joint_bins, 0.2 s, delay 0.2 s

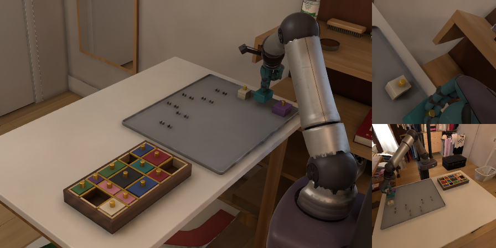R joints 40 43 -20 78 -4 27 28, 430 -536 81, 0 0 -100, 24 -97 0, 6, tips 15 35 125, 24 57 126, 6 57 126, -10 41 61, -21 40 55. Torso joints 585. Base. Camera -55 990 880, 39 -75 -53, -87 -50 6

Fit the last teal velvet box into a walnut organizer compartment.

97 112 113 154 115 126 153 0 128 128 128 128 128 128 128 128 128 128 128 128 128 128 128 128 128 128 128
